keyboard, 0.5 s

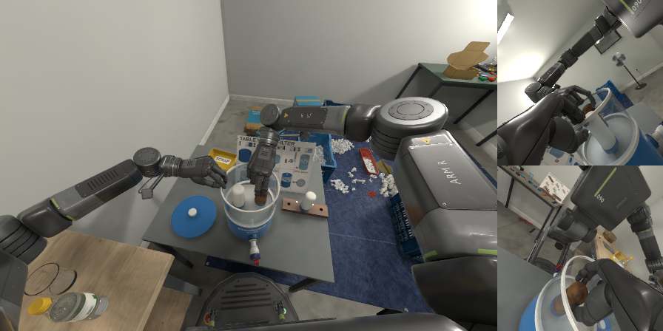R 50 461 307, -7 98 -20, -30 -21 -93, 45, tips 15 17 124, 24 77 126, 6 77 126, -10 40 66, -21 39 59. L -85 448 306, 64 77 -2, -77 64 2, 2, tips 16 -35 123, 24 -52 126, 7 -51 124, -10 -43 56, -22 -41 51. Base. Head -4 46. Camera 696, 0 76 65, 100 0 0

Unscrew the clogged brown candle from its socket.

R> a2 s2 q5 x21 thumb 0 5 0 index -1 -8 -1 middle 1 -3 0 L> x2
